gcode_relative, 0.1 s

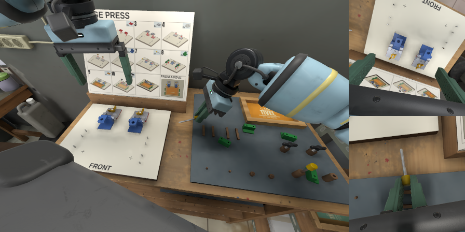R 510 70 86, -16 37 -92, 92 39 -1, 14. L 399 308 241, -1 0 -100, -42 91 0, 110. Base. Head 23 48. Camera 198 31 426, 62 26 -74, 39 -92 0

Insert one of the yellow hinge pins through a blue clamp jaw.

T1 G91 G1 X-5.0 Y15.1 Z-5.4 A2.8 B1.2 C-0.8 S0.4
